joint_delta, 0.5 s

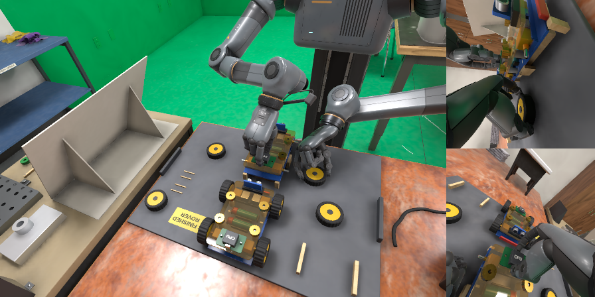R joints 40 33 -54 112 15 -92 70, 567 -48 97, 3 -4 -100, 100 -8 4, 17, tips 17 22 123, 25 67 125, 6 45 63, -14 43 56. L joints 49 56 -92 122 -14 -68 53, 507 86 29, 53 39 -75, -68 72 -11, 38, tips 16 -8 124, 27 -80 125, 6 -45 63, -14 -43 57. Torso joints 592. Camera 992 161 595, -56 -45 -69, -53 84 -12

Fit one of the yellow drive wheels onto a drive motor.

R492499492491489514504484t503513497i499486496m500500500r500500500 L500500500500500500500485t502484499i499515498m500500500r500500500
